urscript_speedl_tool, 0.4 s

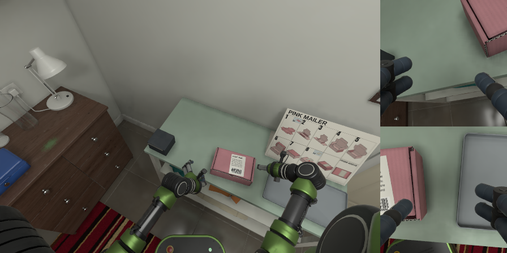R 366 830 325, 11 93 34, 95 0 -31, 69, tips 0 -44 146, 12 42 147, -12 42 146. L 22 850 338, 16 66 74, 69 46 -56, 69, tips 0 44 145, 12 -42 147, -12 -42 146. Base. Head 0 54. Camera 987, -1 82 58, 100 1 0

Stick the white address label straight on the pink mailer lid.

speedl(in_tool([-0.007, 0.029, -0.014, 0.00, 0.09, -0.01]), a=5) # right
rq_move(114) # right
set_thumb([0.000, 0.000, 0.000]) # right
set_index([0.000, 0.000, 0.000]) # right
set_middle([0.000, 0.000, 0.000]) # right
speedl(in_tool([0.000, 0.000, 0.000, 0.00, 0.00, 0.00]), a=5) # left
rq_move(114) # left
set_thumb([0.000, 0.000, 0.000]) # left
set_index([0.000, 0.000, 0.000]) # left
set_middle([0.000, 0.000, 0.000]) # left
set_base([0.000, 0.000, 0.000])
set_head([0.00, 0.00])
